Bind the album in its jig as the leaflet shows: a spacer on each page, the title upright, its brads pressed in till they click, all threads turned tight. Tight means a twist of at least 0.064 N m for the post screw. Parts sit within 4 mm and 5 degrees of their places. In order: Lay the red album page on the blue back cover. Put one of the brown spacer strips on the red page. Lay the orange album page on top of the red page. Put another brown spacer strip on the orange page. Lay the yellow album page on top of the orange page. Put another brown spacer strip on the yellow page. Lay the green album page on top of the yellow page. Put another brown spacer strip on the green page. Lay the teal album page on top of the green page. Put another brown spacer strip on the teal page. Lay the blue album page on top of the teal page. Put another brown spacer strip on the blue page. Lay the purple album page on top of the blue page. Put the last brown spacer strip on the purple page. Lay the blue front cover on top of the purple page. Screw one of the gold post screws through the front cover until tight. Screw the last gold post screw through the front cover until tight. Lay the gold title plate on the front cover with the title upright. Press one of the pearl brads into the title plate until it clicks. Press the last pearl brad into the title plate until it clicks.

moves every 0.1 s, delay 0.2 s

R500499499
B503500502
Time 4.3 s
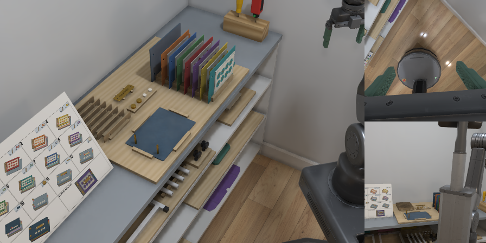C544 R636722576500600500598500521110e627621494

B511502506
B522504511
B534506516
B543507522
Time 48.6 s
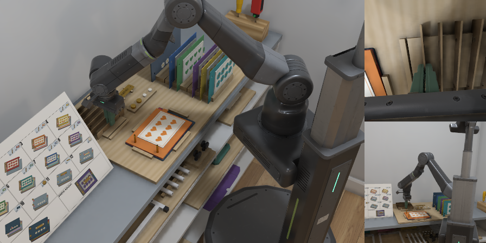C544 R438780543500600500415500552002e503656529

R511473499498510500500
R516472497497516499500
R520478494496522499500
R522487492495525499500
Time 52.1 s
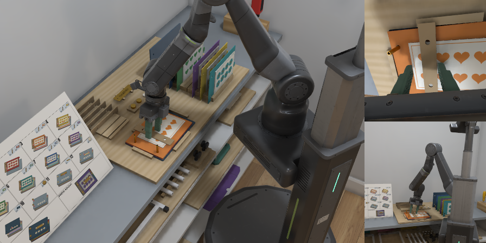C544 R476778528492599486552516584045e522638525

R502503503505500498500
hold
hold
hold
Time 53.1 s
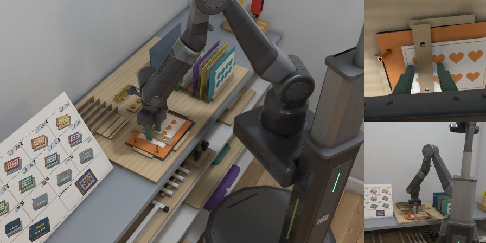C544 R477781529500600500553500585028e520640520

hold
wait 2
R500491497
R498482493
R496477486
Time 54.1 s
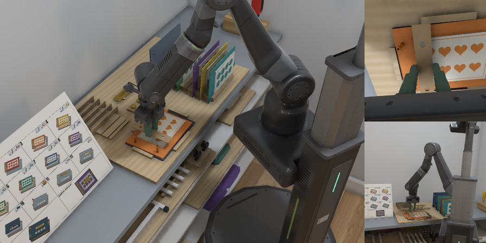C544 R474771522500600501552499585027e526636517

R495502491
R498502496
hold
hold
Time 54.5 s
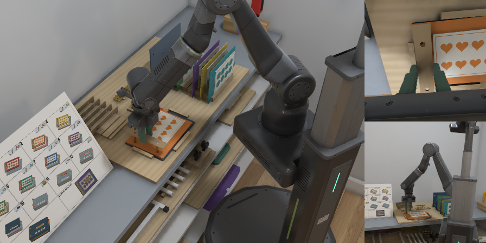C544 R471771515501600501552499585027e525638514

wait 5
R500500501
R500501502499499501500
R500503501
R501504501
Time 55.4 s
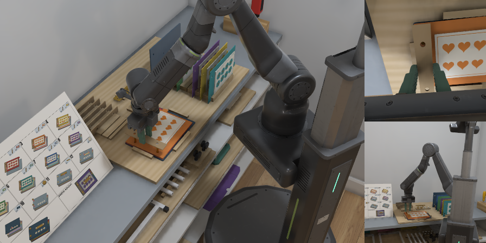C544 R471772515500600500552500586027e524638515

R501504500
R501504501
hold
hold
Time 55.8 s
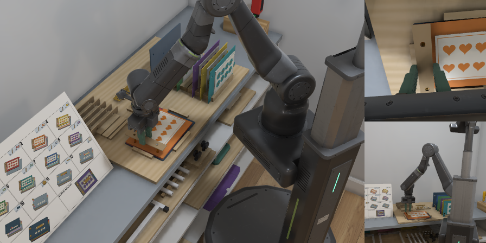C544 R471773515500600499551501586027e524638515

hold
R501502500
R501506500
R501511500
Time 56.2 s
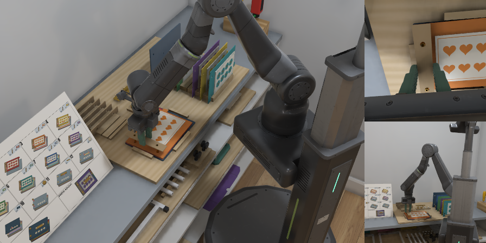C544 R471774515500600499551501586027e523639514

R500513501
R501511501
R501508500500500500510
R501504500500500500507
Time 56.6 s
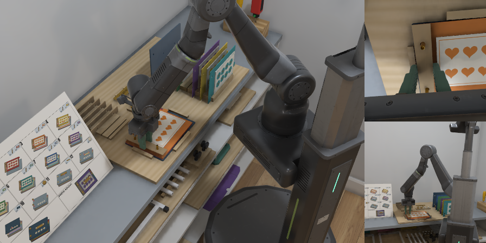C544 R471779516500600500551501586027e519642513

hold
hold
hold
hold
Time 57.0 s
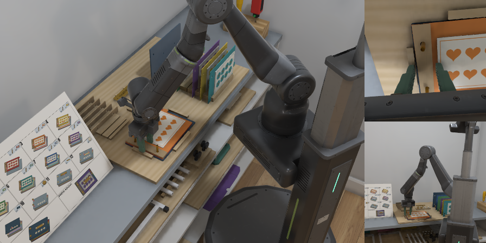C544 R471781515500600500551500586037e519643513

hold
hold
R501489501
R502477503500500501488
R505468508500497503500
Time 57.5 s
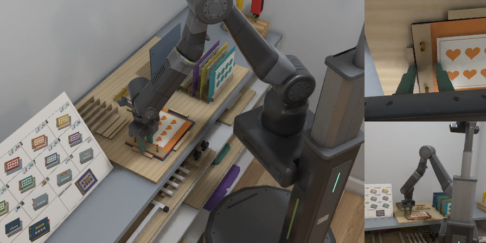C544 R471779515500600500551500586034e520642513

R510465514499494505500
R515465521497489510500
R519468528497484514500
R522470533497481516500
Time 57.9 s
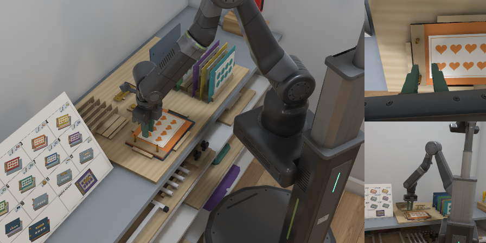C544 R475765521491600497543507590022e534631520

R523471534496480516500
R523471533496481516500
R523472532496481516500
R523473531497481516500
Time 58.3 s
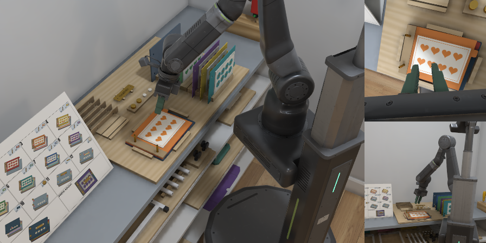C544 R484752535470594486513519597022e555621531

R523474530497481515500
R524475531496480516500
R525478532496480517500
R527483533496479517500
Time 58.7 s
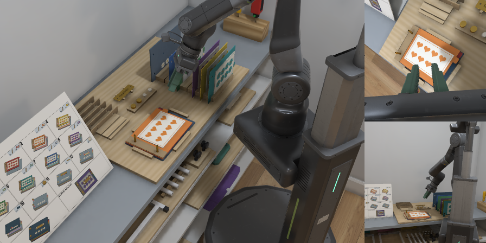C544 R494741549454584470480524595022e571618538

R528488533497479517500
R529493534496479518500
R530496533496479518500
R530499534496480516500
